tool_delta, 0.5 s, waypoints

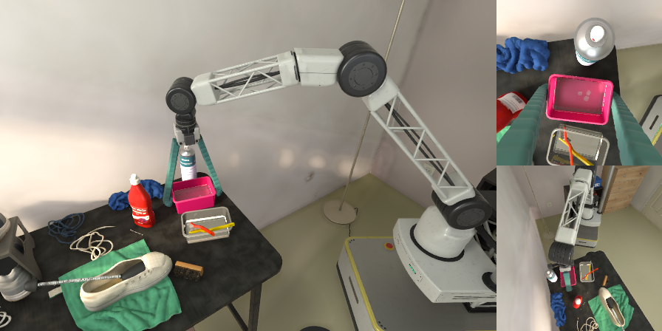R -184 800 865, 0 100 0, 94 0 34, 163. Camera 838, 2 60 80, 100 -3 0

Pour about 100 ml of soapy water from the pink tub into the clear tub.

R500500488500500499496
